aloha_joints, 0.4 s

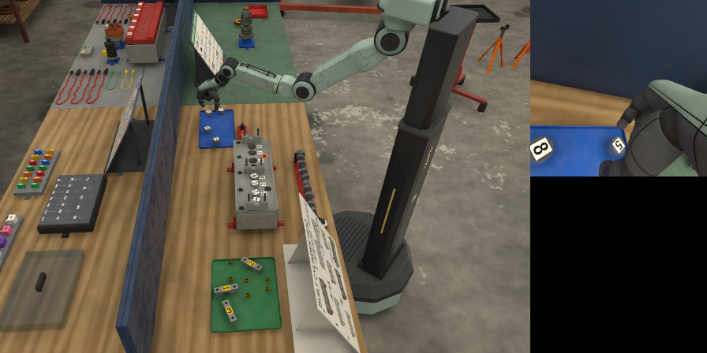R joints -18 42 58 -8 -65 11, 809 227 90, -1 -3 -100, 99 12 -1, 35, tips 20 19 149, 20 94 150, 8 52 89, -14 48 80. Torso joints 677. Base. Camera -453 1496 1247, 44 -60 -67, -80 -60 2
[-0.314, 0.736, 1.018, -0.147, -1.137, 0.200, 0.30, 0.020, 0.019, 0.149, 0.020, 0.094, 0.150, 0.008, 0.052, 0.089, -0.014, 0.048, 0.080, 0.677, 0.000, 0.000, 0.000]

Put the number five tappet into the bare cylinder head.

[-0.244, 0.826, 0.784, -0.126, -0.974, 0.207, 0.30, 0.020, 0.019, 0.149, 0.019, 0.094, 0.150, 0.008, 0.052, 0.089, -0.014, 0.048, 0.080, 0.677, 0.000, 0.000, 0.000]
